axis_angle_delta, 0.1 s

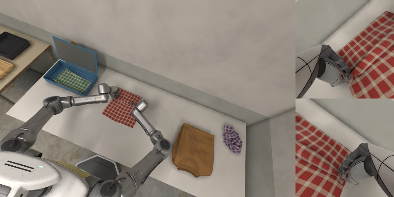R 734 -165 824, -11 6 -99, 99 -1 -11, 0, tips 18 49 132, 25 58 135, 6 59 135, -11 56 131. L 736 88 823, -11 -3 -99, -98 19 10, 0, tips 18 -45 134, 25 -59 136, 6 -58 136, -11 -55 131. Base. Camera 200 -265 1982, 48 5 -87, 35 -93 14

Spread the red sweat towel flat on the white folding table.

right position: -0.1 -0.1 -0.1; rotation: -0.11 -0.99 0.00 1.4; gripper: 0.8; thumb: -0.2 -1.2 0.3; index: 0.0 0.4 0.0; middle: 0.0 0.2 0.0; ring: 0.0 0.7 0.0
left position: -0.1 0.0 0.0; rotation: -0.16 -0.99 0.01 1.0; gripper: 0.6; thumb: -0.1 0.5 0.1; index: 0.0 -0.2 -0.1; middle: 0.0 -0.4 0.0; ring: 0.0 -0.6 0.0
base: 0.0 0.0 0.0
